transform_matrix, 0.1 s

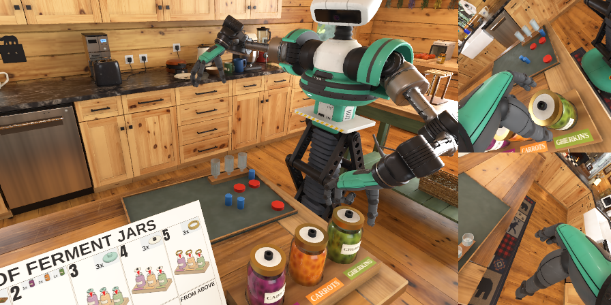R 432 -214 1272, -1 -1 -100, 100 -7 0, 96, tips 15 -12 123, 21 106 124, 4 106 125, -13 107 122, -28 104 102. L 412 451 1102, 0 -1 -100, -14 99 -1, 89, tips 16 5 124, 24 -98 125, 6 -99 125, -10 -41 62, -21 -39 58. Base. Camera 967 781 1547, -47 -75 -46, -85 53 1
right matrix: 0.073 0.997 -0.005 0.432 0.997 -0.073 -0.005 -0.214 -0.006 -0.005 -1.000 1.272; gripper: 0.096; thumb: 0.015 -0.012 0.123; index: 0.021 0.106 0.124; middle: 0.004 0.106 0.125; ring: -0.013 0.107 0.122; little: -0.028 0.104 0.102
left matrix: -0.990 -0.143 0.004 0.412 -0.143 0.990 -0.009 0.451 -0.003 -0.010 -1.000 1.102; gripper: 0.089; thumb: 0.016 0.005 0.124; index: 0.024 -0.098 0.125; middle: 0.006 -0.099 0.125; ring: -0.010 -0.041 0.062; little: -0.021 -0.039 0.058
base: 0.000 0.000 0.000

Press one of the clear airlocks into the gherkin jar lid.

right matrix: 0.073 0.997 -0.005 0.432 0.997 -0.073 -0.004 -0.214 -0.004 -0.005 -1.000 1.272
left matrix: -0.959 -0.284 -0.002 0.412 -0.284 0.959 -0.010 0.451 0.005 -0.009 -1.000 1.117; gripper: 0.088; thumb: 0.015 0.005 0.124; middle: 0.006 -0.098 0.125; ring: -0.010 -0.041 0.064; little: -0.021 -0.039 0.059
